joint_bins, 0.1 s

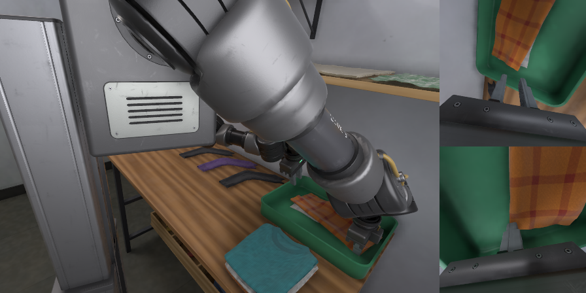R joints 48 4 -50 31 -45 -44 -33, 625 -153 18, 18 2 -98, 92 35 17, 0. L joints 28 4 -55 85 48 -92 -64, 557 98 136, 38 15 -92, -85 -33 -40, 26. Torso joints 934. Base. Camera 16 -485 585, 34 85 -41, 94 -35 5

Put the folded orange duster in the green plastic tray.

126 130 128 134 126 126 131 0 128 128 128 128 128 128 128 61 128 128 128 128
